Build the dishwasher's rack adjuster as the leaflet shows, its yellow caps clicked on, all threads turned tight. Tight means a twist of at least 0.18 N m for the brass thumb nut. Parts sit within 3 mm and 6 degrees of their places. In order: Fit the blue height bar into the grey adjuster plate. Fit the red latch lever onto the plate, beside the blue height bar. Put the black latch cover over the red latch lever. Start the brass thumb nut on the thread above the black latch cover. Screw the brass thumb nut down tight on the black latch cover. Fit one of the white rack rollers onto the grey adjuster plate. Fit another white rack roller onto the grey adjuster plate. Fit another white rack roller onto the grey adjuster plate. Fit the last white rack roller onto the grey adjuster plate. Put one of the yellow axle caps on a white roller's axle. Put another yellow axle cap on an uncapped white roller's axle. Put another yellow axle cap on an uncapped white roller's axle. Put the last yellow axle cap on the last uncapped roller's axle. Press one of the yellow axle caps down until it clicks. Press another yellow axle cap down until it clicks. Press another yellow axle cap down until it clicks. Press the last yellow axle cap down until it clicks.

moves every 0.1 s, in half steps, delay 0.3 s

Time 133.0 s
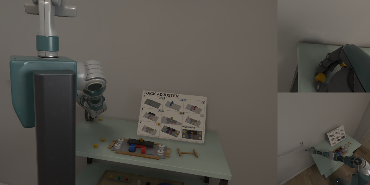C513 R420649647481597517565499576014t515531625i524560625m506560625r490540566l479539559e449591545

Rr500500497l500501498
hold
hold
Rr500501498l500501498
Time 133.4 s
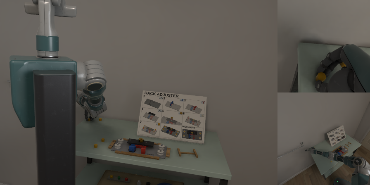C513 R420650647480597517565499576013t515533624i523561625m506561624r490540563l479539556e449591545

hold
R499498496
R502476494
R505448491
R528428471500506500500t500503499i500498500r500501500
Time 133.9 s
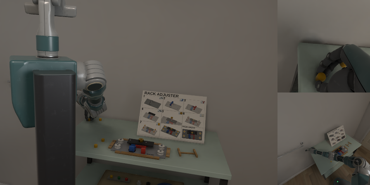C513 R420649647481597517565499576013t515533624i524561625m507561625r490541559l478541553e449591545

R557430443500512500500l501499501e578530475
R583448420500516500500t501504499
R597468410499518502500t501506498i499497499m500497499
R601488405499518502500
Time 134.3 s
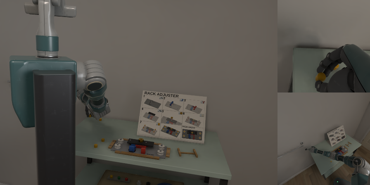C513 R426638642481597518568499574014t515533624i524561625m507561625r490541559l478541553e459595541

R602496403499520502500
R604498402498520499500t500505499l500500499e595522430
R606498402498520499500e594512428
R605500404498520499500e589506422
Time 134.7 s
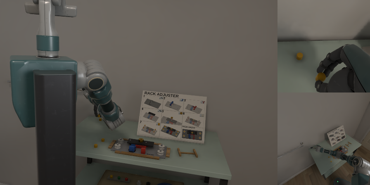C513 R443633625483596520575500566013t515533624i524561625m507561625r490542560l479540554e475602532

R604500404498520499500e585500416
R604500404500520500500
R605498404500520500500
R606500402498520499500
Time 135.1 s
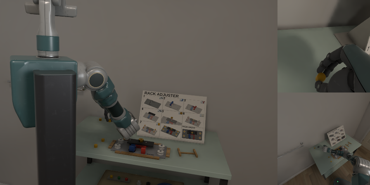C513 R465633606486597522584500555013t515533624i524561625m507561625r490542559l479540553e494605516

R606498402498520499500
R604500404500520500500e549480390
R604500404500520500500e540478387
R605500404498520499500i500498500e528476385
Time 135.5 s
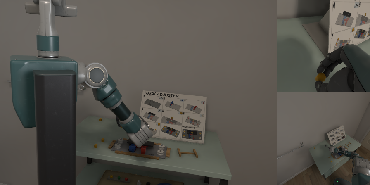C513 R486632586489597524590500543013t515533624i524561625m507561625r490542559l479540553e508604496

R604498404498520499500e515476385
R604500404500520500500t501506499i500497499e506472386
R604500404500520500500e499468390
R601500405500520500500e492466396
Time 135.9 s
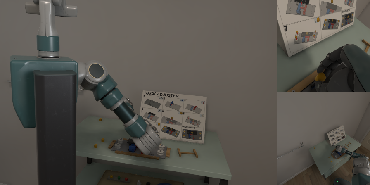C513 R510631564492597525596500528013t515533624i524561626m507561625r490542559l479540553e516599466

R599502406499520497500t500505498i499498499e478474406
R583502420499518497500t500504499m499498499l500500501e461496428
R564502439498514499500t500505499e464504450
R537502466500508500500e482500473
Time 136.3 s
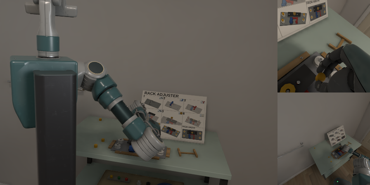C513 R529631546495596526599500516013t515533625i524560625m507561625r490542559l479540553e515594449

R513500485t501504499i500498500
hold
Rr500500501
R497500503t500504499
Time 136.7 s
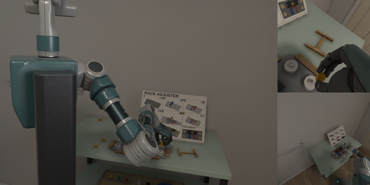C513 R541631535498597526600500508013t515533625i523561625m506560625r490542559l478540554e509593437

hold
R497504503
R494516511506498500500
R493530515513498500500
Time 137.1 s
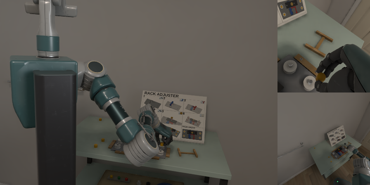C513 R541631535498597526600500508013t516533625i524561625m506560625r490542560l478540554e509592437

R492538512510500501500
R494532506506500500500
R497520503
R497510501
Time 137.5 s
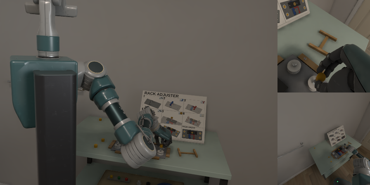C513 R541636537498595531600500509013t516533625i524561625m506560625r490542560l478540554e506594437

R497508501
R498510499
R497510501
R497508501
